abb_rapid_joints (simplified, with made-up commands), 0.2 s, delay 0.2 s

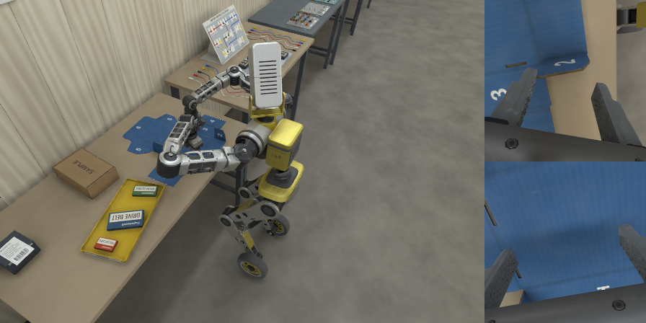R joints 100 11 -104 85 -78 79 -111, 445 9 63, -1 1 -100, -6 100 1, 103. L joints 116 55 -107 129 -71 79 -39, 322 165 117, -5 -11 -99, -94 34 1, 57. Torso joints 320. Base. Camera -373 1042 1199, 31 -62 -72, -88 -47 3
T_ROB_R: MoveAbsJ [100.3,10.5,-103.8,85.0,-77.9,78.9,-111.1], v10, fine, tool0;
T_ROB_R: g_MoveTo 102.9;
T_ROB_L: MoveAbsJ [115.6,54.6,-107.3,129.0,-71.4,78.9,-39.4], v10, fine, tool0;
T_ROB_L: g_MoveTo 56.9;
Set_torso [320.0];
Set_base [0.0,0.0,0.0];

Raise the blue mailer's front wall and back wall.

T_ROB_R: MoveAbsJ [95.7,9.1,-107.0,83.5,-82.2,74.2,-110.6], v100, fine, tool0;
T_ROB_R: g_MoveTo 109.9;
T_ROB_L: MoveAbsJ [117.6,49.2,-112.7,132.5,-77.3,77.3,-9.5], v150, fine, tool0;
T_ROB_L: g_MoveTo 69.9;
Set_base [-0.1,0.0,0.0];
